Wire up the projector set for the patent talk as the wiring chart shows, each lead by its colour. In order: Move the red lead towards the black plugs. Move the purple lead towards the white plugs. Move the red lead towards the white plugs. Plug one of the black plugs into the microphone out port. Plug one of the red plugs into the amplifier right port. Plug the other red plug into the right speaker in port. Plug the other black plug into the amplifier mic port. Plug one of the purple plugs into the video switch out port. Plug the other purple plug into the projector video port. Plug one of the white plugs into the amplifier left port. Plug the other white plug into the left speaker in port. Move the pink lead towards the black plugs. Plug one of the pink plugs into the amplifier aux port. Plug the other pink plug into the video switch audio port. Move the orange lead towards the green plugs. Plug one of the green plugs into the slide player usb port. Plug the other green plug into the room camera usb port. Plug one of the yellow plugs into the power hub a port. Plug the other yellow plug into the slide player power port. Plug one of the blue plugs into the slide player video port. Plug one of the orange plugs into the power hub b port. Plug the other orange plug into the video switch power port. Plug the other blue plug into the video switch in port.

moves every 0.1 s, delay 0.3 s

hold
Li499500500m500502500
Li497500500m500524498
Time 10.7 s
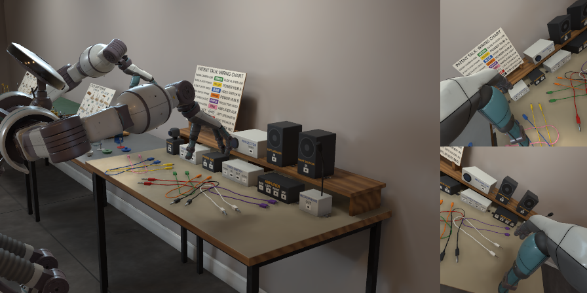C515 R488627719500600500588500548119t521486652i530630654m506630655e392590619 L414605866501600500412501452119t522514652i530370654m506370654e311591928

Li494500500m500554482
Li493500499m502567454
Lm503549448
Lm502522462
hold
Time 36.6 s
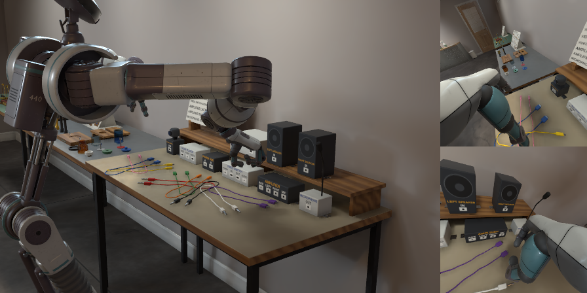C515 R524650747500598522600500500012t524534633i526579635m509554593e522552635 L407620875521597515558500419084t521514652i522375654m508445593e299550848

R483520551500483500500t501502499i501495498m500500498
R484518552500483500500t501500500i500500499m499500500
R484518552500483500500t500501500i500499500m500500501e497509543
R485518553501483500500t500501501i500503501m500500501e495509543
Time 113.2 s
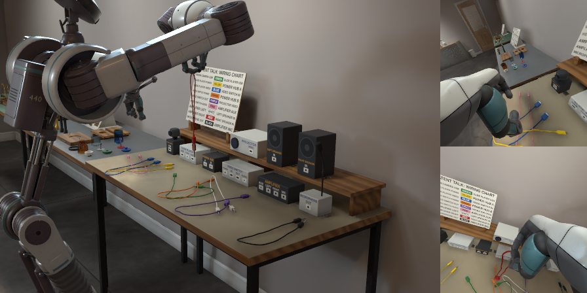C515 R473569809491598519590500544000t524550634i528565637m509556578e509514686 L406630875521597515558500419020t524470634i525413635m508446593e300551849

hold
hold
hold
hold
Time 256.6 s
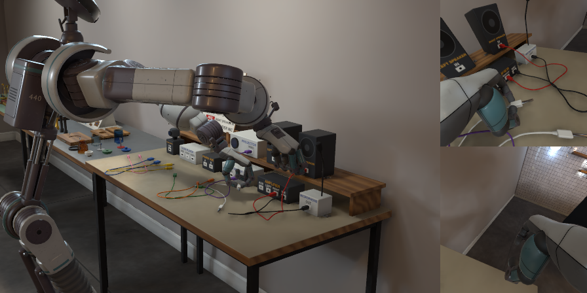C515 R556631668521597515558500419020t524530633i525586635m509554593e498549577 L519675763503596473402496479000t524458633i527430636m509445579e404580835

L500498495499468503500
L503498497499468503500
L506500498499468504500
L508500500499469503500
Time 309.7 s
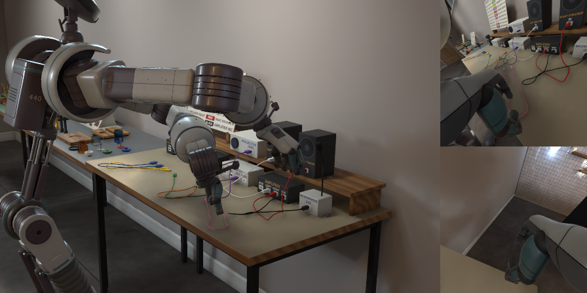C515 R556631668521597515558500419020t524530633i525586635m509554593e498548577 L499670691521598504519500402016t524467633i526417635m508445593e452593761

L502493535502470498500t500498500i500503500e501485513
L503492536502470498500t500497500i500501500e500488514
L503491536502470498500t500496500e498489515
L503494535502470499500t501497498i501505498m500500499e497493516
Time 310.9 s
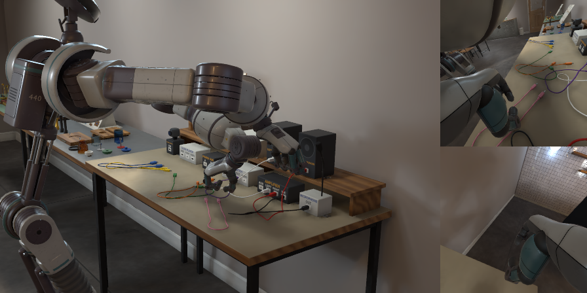C515 R556631668521597515558500419020t524530633i525586635m509554593e498548577 L502668731507594532598500478006t524461633i527423635m508446593e449589778

L502520530502478500500
L501523524502484499500
L500521514501491499500
L499515507
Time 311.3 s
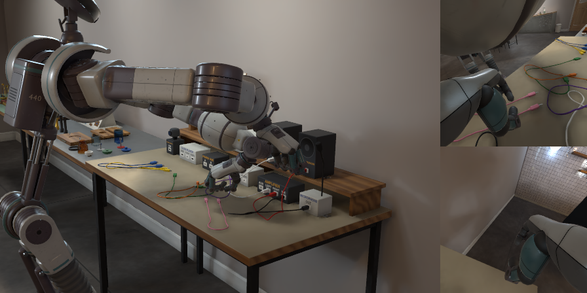C515 R556631668521597515558500419020t524530633i525586635m509554593e498548577 L503674745493593536599501517006t525460634i527423635m508446593e445595782

L499508502
hold
hold
hold
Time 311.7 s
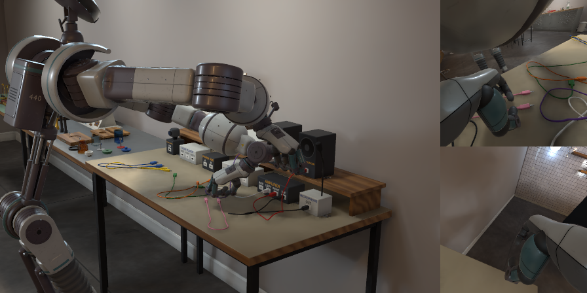C515 R556631668521597515558500419020t524530633i525586635m509554593e498548577 L502682751490593536596500528006t525460634i527423635m508446593e443598782

hold
L500501502
L498503505500501500500
L496507510
L494510514500501501500
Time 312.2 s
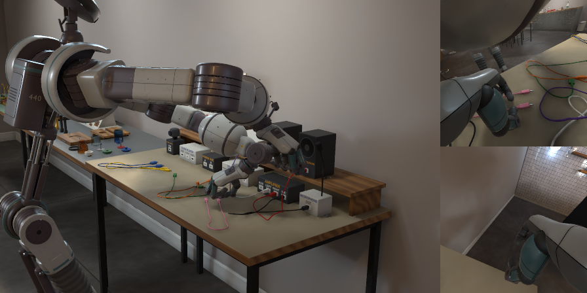C515 R556631668521597515558500419020t524530633i525586635m509554593e498548577 L502682751490593536596499528006t525460634i527423635m508446593e443598782

L495514513500501501500
L496516508
L498515503
L499510501
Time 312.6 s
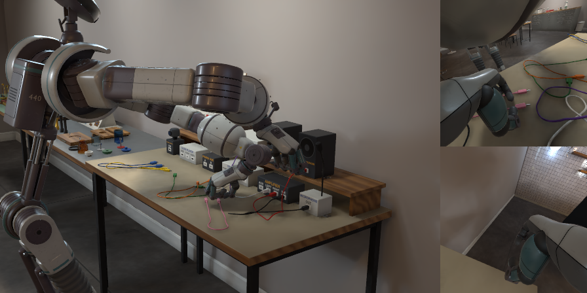C515 R556631668521597515558500419020t524530633i525586635m509554593e498548577 L501685755490593536596500527006t525460634i527423635m508446593e442599785

L500505500
Lt499501500
hold
hold
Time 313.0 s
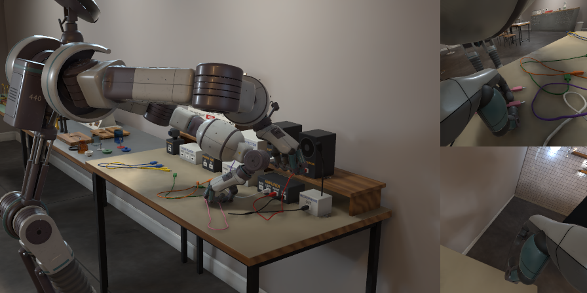C515 R556631668521597515558500419020t524530633i525586635m509554593e498548577 L500690757490593536596500526005t525460633i527423635m508446593e441601784

L500500500
L500499500t498501501
L500498500
L500499500
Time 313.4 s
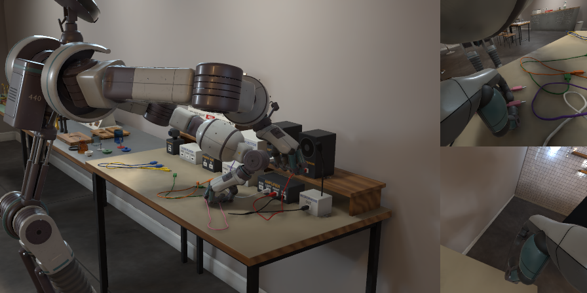C515 R556631668521597515558500419020t524530633i525586635m509554593e498548577 L500690757490593536596500526006t525460632i527423635m508446593e441601784

hold
Lt501500500
hold
Lt501496500i500503500
Lt500495500i500505500
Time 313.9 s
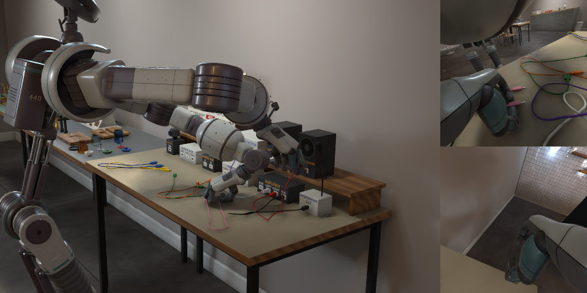C515 R556631668521597515558500419020t524530633i525586635m509554593e498548577 L500689757490593536597500526006t524461633i527423635m508446593e441601784

hold
Lt500497500i501505500
Lt501498498i501504498m500500499
Lt502487493i503513493m500500496
Lt503478486i504521486
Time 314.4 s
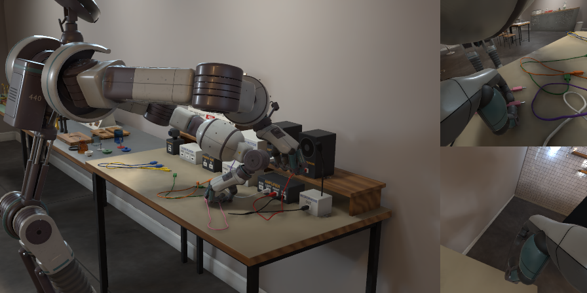C515 R556631668521597515558500419020t524530633i525586635m509554593e498548577 L500689757490593536597500526000t524457633i527427635m508446593e441601784

Lt504475485i505523484m500500496
Lt504474485i504524484m500500496
Lm500500496
Lm500500496
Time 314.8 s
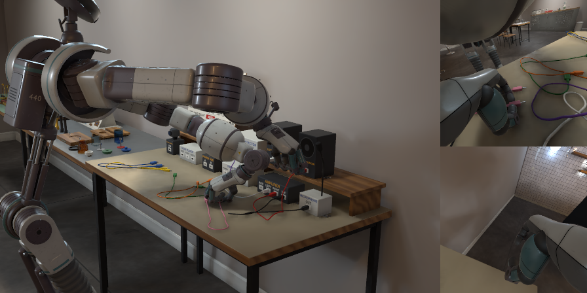C515 R556631668521597515558500419020t524530633i525586635m509554593e498548577 L500689757490593536597500526000t524455632i528428635m508446589e441601784

Li505525483m500500496
hold
Lm500500496
L500498499
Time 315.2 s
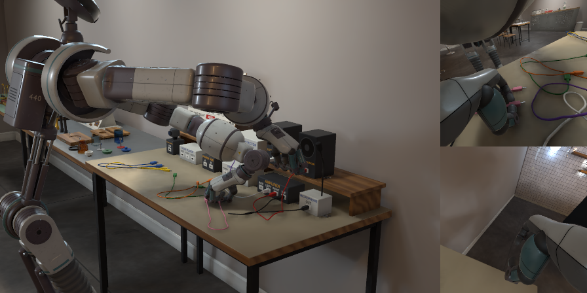C515 R556631668521597515558500419020t524530633i525586635m509554593e498548577 L500689757490593536597500526000t524455633i527428635m509446584e441601784

L500493499
L501485499500501500500m500499498
L503476499500503499500
L506472500500509498500
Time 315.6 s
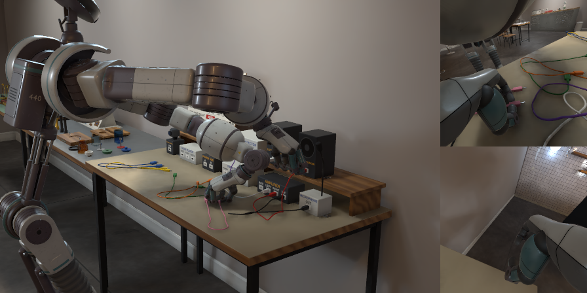C515 R556631668521597515558500419020t524530633i525586635m509554593e498548577 L500688757490593536597500526000t524455633i527428636m509446580e441600784

L510474504500517497500
L513481509499524496500e501484510
L516486512499527495500e497491513
L517491513499528494500e496490515
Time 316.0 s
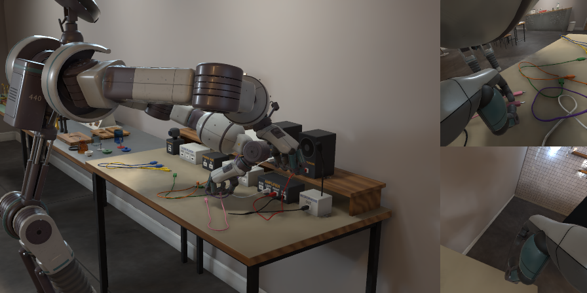C515 R556631668521597515558500419020t524530633i525586635m509554593e498548577 L503679757497593537599498514000t524455633i527428636m509444579e442594788

L517495513498529493500e498479515
L517499514498529494500e497475517
L516503514497529494500
L516510514496528495500
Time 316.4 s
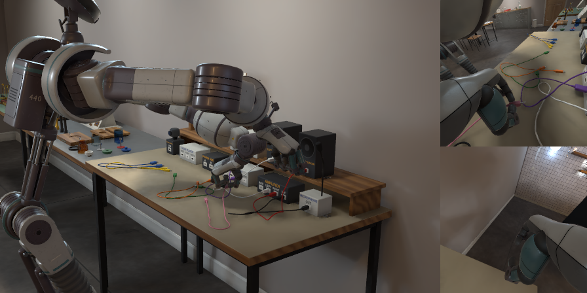C515 R556631668521597515558500419020t524530633i525586635m509554593e498549577 L510675762518593532597490476000t524455633i527428636m509444579e441588793

L518511516496527495500
L519515515497523496500e490499514
L517519514497517497500e490509510
L514518510498511498500
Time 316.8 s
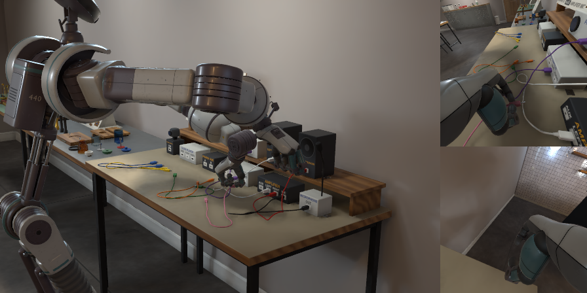C515 R556630668521597515558500419020t524530633i525586635m509554593e498549577 L518677767534592518579482441000t524455633i527428636m509444579e439582800

L509513507
L505509503
L502505502
hold
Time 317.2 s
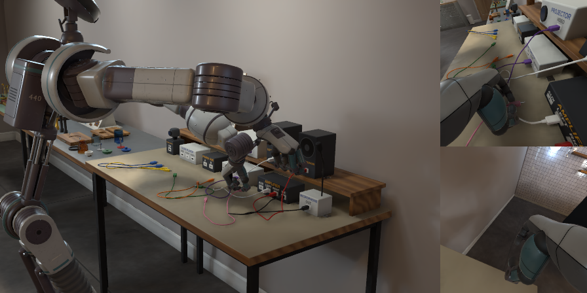C515 R556631668521597515558500419020t524530633i525586635m509554593e498549577 L524683771539592509567478429000t524455633i527428636m509444579e437585802

hold
hold
hold
hold
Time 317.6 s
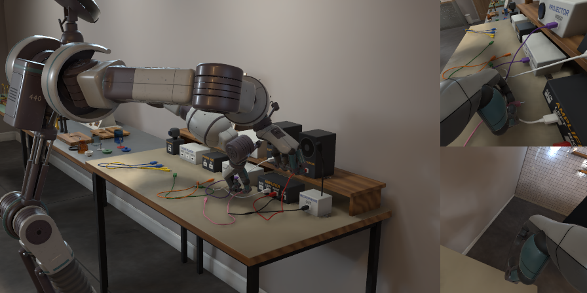C515 R556631668521597515558500419020t524530633i525586635m509554593e498549577 L525684771539592509567478429000t524455633i527428636m509444579e437585802

hold
L502500502
L505500503
L510500506499499501500
L514500509499498501500
L518500513500497501500
L521500514500498501500
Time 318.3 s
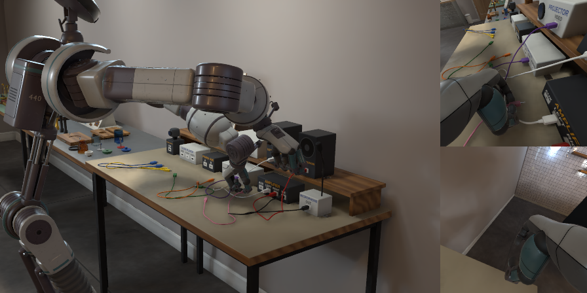C515 R556631668521597515558500419020t524530633i525586635m509554593e498549577 L526684772539592509567478429000t524455633i527428636m509444579e437586801

L520500514t506475485i506526481
L517499513
L512499508t505473484i506527482
L508499505
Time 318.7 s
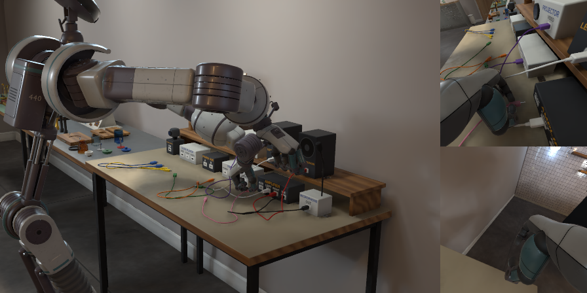C515 R556631668521597515558500419020t524530633i525586635m509554593e498549577 L533685777537592509570479432000t524455633i527428636m509444579e440586797

L504500503
hold
hold
hold
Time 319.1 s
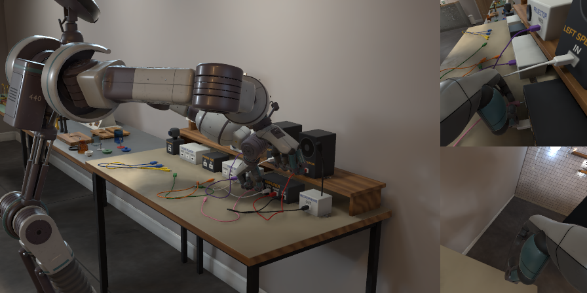C515 R556630668521597515558500419020t524530633i525586635m509554593e498549577 L537684780537593509570479432000t523454633i527428636m509444579e441587795

L501500502
L500500501
L497501499
L495501497
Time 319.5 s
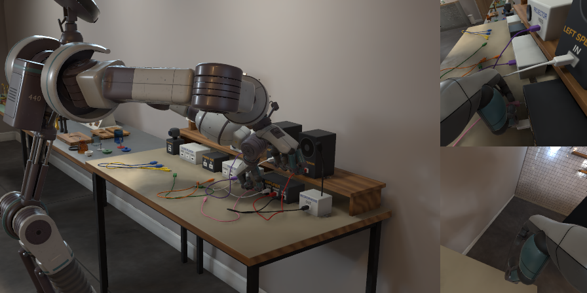C515 R556630668521597515558500419020t524530633i525586635m509554593e498549577 L537684780537592509570479431000t522454633i527428636m509444579e441586795

L494500496
L496499497
hold
hold
